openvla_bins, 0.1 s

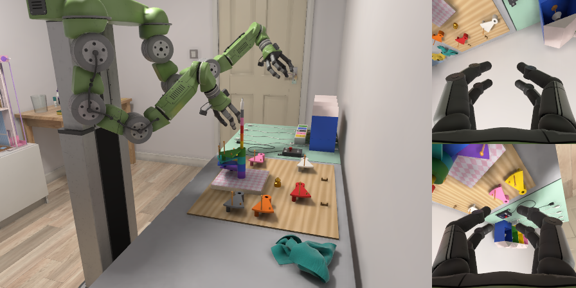R 66 -90 1272, 50 68 54, -52 -26 81, 44, tips 18 -30 147, 18 30 147, -18 30 147, -18 -29 147. L 311 -324 1408, 47 83 -29, 76 -21 62, 43, tips 18 30 147, 18 -29 146, -18 -30 147, -18 30 146. Base. Camera 1310, -1 -95 -31

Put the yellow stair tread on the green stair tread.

130 138 148 129 121 125 89 128 128 128 128 128 128 128 128 128 128 128 128 128 128 128 128 128 128 87 128 128 128 128 128 128 128 128 128 128 128 128 128 128 128
